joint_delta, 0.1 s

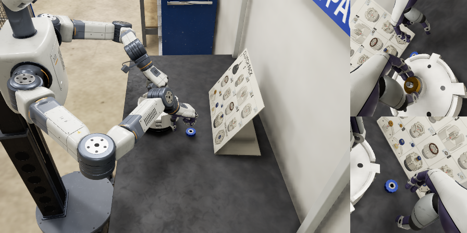R joints 79 54 -87 108 -120 56 -140, 579 -186 114, 0 0 -100, 93 38 0, 60, tips 15 10 124, 24 84 125, 6 85 126, -10 40 66, -22 39 60. L joints 71 24 -74 112 50 -78 46, 497 -36 146, 0 0 -100, -79 61 0, 31, tips 15 -24 124, 24 -70 125, 6 -71 125, -10 -43 56, -22 -42 51. Torso joints 730. Base. Camera 397 -1022 939, 13 73 -67, 99 -17 1

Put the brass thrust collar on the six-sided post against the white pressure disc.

R500500500500500500500501t500500500i500500500m500499500r500500500l500500500 L500500500501500500500504t500503500i501497500m499497500r500501500l500500500 B500500500
